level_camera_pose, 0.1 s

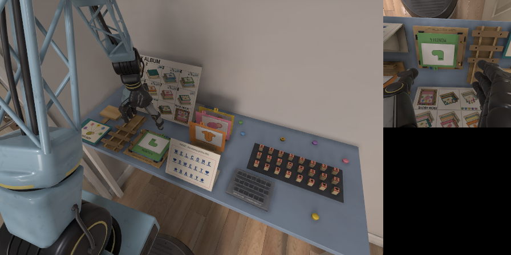R -232 596 615, 0 100 1, -89 -1 45, 136, tips 0 -82 177, 30 78 179, 0 77 179, -30 78 179. Base. Camera 1540, -3 73 68, 100 4 0
R442649404500600501411499545136t500500500i500500500m500500500r500500500 B500500500

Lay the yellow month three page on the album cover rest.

R452641406500600500415500553120t500507499i500490499m500490499r500490499
